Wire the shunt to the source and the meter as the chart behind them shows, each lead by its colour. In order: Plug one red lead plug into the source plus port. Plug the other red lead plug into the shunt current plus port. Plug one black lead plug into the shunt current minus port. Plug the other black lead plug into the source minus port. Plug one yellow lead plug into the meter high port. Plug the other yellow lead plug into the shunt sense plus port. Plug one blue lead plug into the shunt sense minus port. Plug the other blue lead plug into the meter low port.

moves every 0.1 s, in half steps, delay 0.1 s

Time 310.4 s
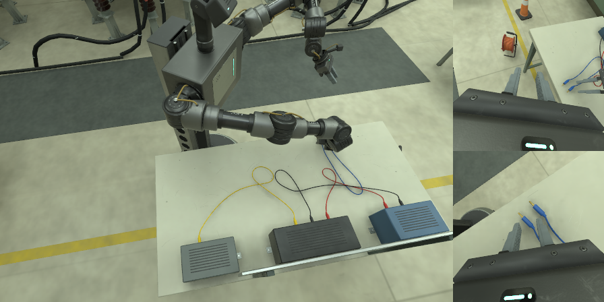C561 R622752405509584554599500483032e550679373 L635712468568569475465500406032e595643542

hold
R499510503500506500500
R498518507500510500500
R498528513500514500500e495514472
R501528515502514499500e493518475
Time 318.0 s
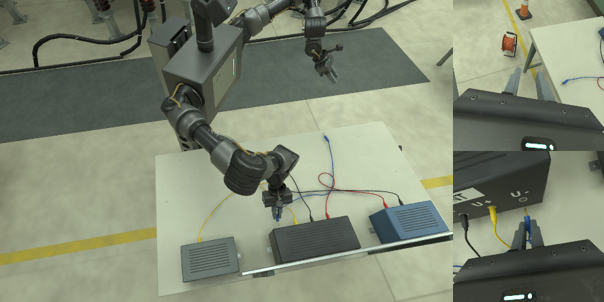C561 R554749307509584447401500483010e514650315 L635712468568569475465500406032e595643542

R505500473
R505500473
R505500471
R506498468
R506500468
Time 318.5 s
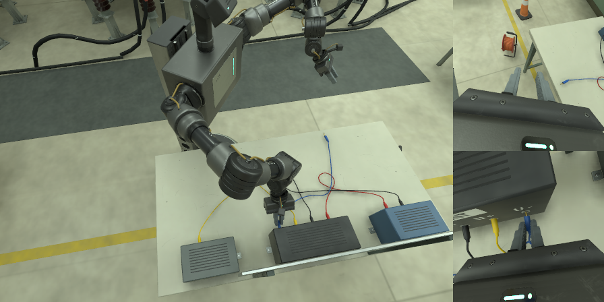C561 R555749301509584447401500483010e511651312 L635712468568569475465500406032e595643543

R505500473497502499500
hold
R502500493
R499500503
R499500504
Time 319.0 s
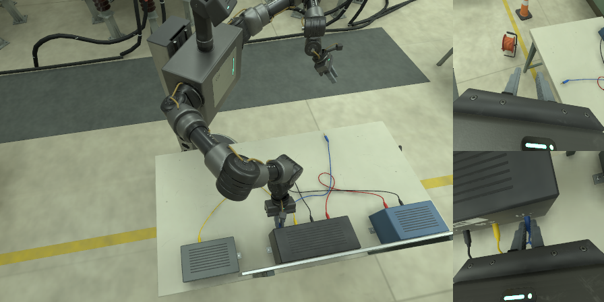C561 R555749299509585448401500483010e510651312 L635712468568569475466500406032e595643543

hold
hold
R499498503500500500521
hold
hold
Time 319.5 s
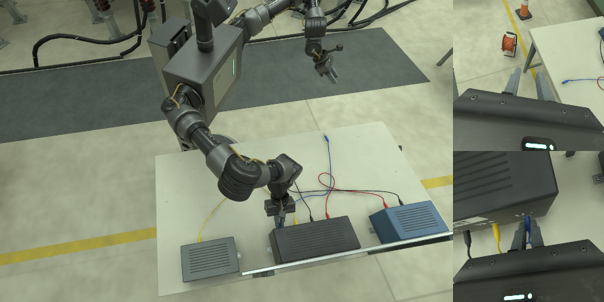C561 R555749299509584446401500483010e511651312 L635712468567569475465500406032e595643542

hold
hold
hold
R499498503
R498478511498496501500e501478508
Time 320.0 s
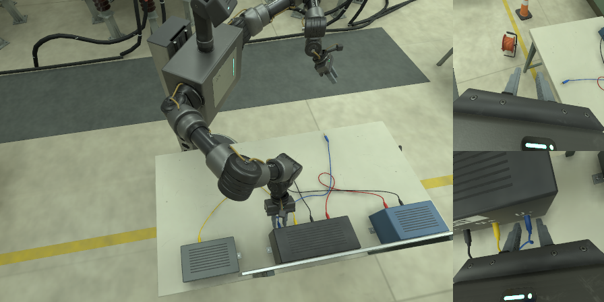C561 R555749300509584447401500483031e511651312 L635712468568569475465500406032e595643542

R495452523496488499500e495458510
R494420525491478499500
R494400519489470498500
R495394504488464496500
R495398493487462494500
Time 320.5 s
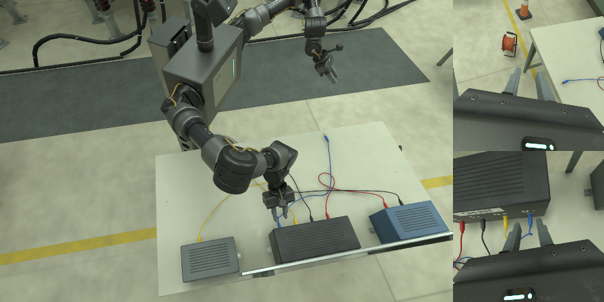C561 R554733304519581444405500468031e507641313 L635712468567569475465500406032e595643543

R495408487487464494500e421448481
R497420486490468495500
R499438490492476496500
R500454494495484498500
R499476498
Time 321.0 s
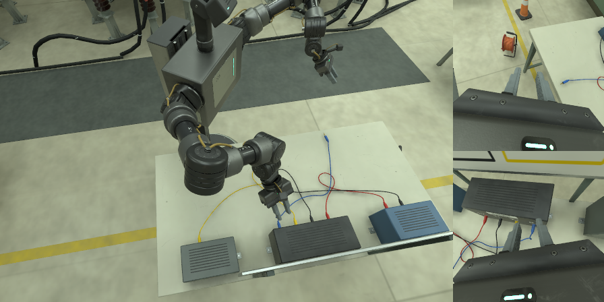C561 R553714302536575445416500445031e490630309 L635712468568569475465500406032e595643543

hold
hold
hold
B500500496
R500498500 B500500489
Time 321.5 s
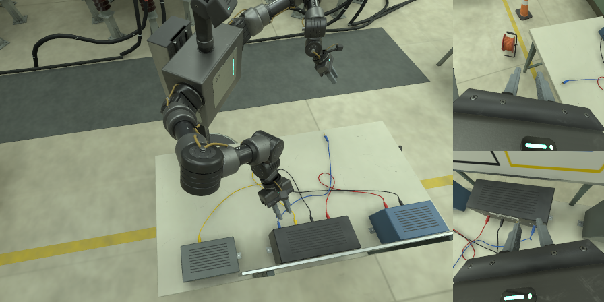C561 R554712302538574445417500444031e487629308 L635712468567569475465500406032e595643543

B500500480
R499500498 B500500471
L499500496 B500500462
R497500497 B500500455
B500500448
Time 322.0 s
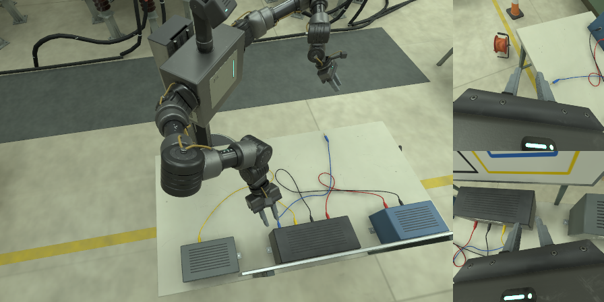C561 R536712293531574441412500453031e471629307 L635712449564569467455500411032e604643528

L499498498 B500500441
R497500499 L499498498 B500500436
B500500429
B500500425
L499500498 B500500419
